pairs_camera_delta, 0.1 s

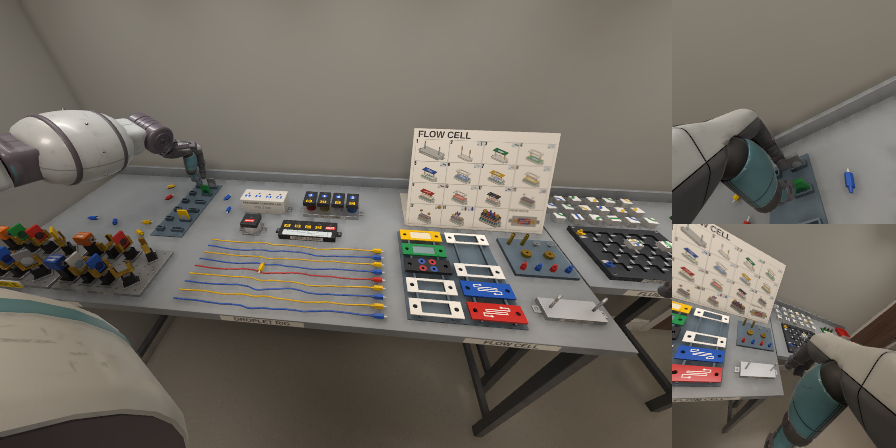R 479 140 358, 0 76 64, 59 -52 62, 119, tips 21 -14 152, 30 130 154, 6 130 155. L -482 -165 940, -1 71 71, 7 71 -71, 7, tips 21 -39 153, 23 -78 155, 9 -54 93. Base. Head 36 40. Camera 560, 0 -77 -64

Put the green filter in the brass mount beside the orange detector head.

R: position x=+0 y=+0 z=+0 thumb thumb_x=+0 thumb_y=+0 thumb_z=+0 | L: position x=+0 y=+6 z=+5 grip=+1 thumb thumb_x=+0 thumb_y=+0 thumb_z=+0 index index_x=+0 index_y=+1 index_z=+0 middle middle_x=+0 middle_y=+0 middle_z=+0 | base forward=+0 left=+0 turn_left=+0.0
